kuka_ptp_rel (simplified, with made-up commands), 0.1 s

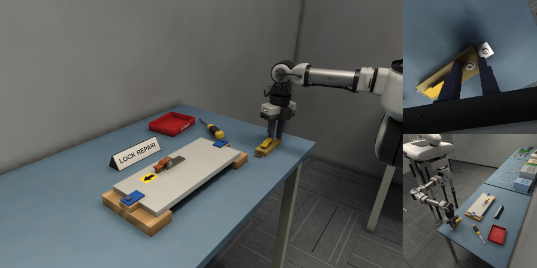R joints 83 89 -92 103 -91 88 -148, 670 -264 28, 0 0 -100, -21 -98 0, 26. Torso joints 589. Base. Camera 163 506 459, 68 -59 -43, -65 -76 1

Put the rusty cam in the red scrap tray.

PTP_REL {A1 0.03, A2 0.54, A3 0.60, A4 0.08, A5 0.65, A6 0.45, A7 0.02}
